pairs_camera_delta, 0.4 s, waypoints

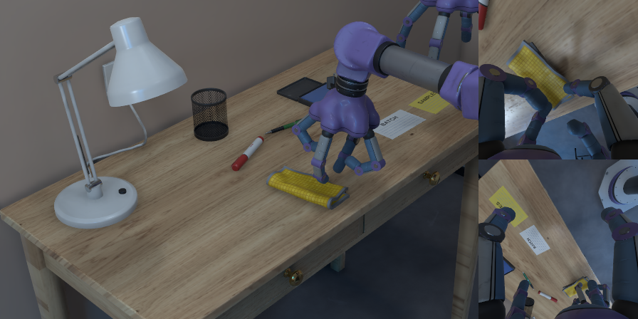R 443 -223 1682, 5 85 52, -53 46 -71, 195, tips 0 -110 179, 109 0 179, 0 109 179, -109 0 179. L 186 23 1606, -14 85 50, 58 -34 74, 38, tips 0 27 177, 34 0 132, 0 -31 177, -34 0 132. Camera 917, -5 -85 -52

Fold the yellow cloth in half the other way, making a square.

L: position x=+2 y=-2 z=-15 rotation rx=+2.2 ry=-21.9 rz=-17.5 grip=+14 thumb thumb_x=+0 thumb_y=+0 thumb_z=+0 index index_x=+0 index_y=+0 index_z=+0 middle middle_x=+0 middle_y=-14 middle_z=+2 ring ring_x=+0 ring_y=+0 ring_z=+0
